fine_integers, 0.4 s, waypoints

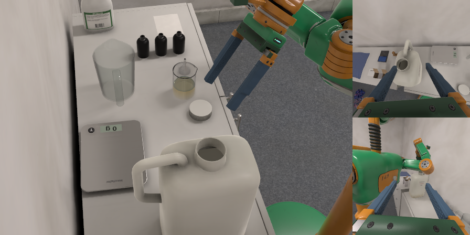R 274 -88 427, -36 93 -7, 93 36 4, 80. L 227 368 403, 22 60 -77, 82 -54 -18, 80. Camera -7 876 965, 36 -55 -76, -83 -56 2
27445,-8816,42712,-9461,-14470,-9413,8000,22681,36770,40318,-23134,-11587,-6814,8000

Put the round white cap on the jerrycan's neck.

27367,-8859,42727,-9430,-14478,-9414,8000,33389,34909,31096,-23214,-11409,-7041,8000
